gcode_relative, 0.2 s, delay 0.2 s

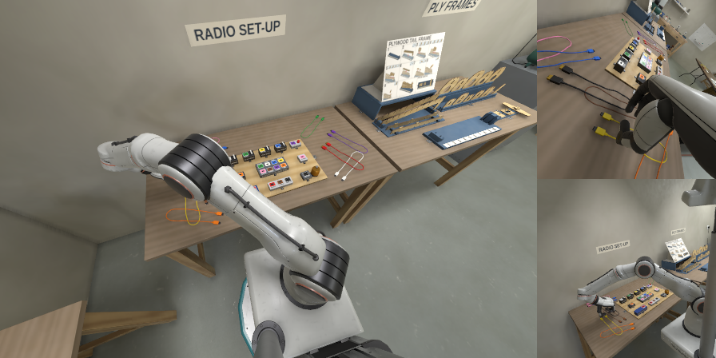R 547 371 44, 3 0 -100, 9 -100 1, 8, tips 24 45 155, 25 88 157, 9 62 106, -15 57 93, -31 55 85. Base. Camera 12 141 714, 57 -15 -81, -25 -97 0

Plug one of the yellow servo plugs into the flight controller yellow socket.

G91 G1 X15.8 Y3.4 Z-11.0 A1.0 B0.3 C1.4 S7.8
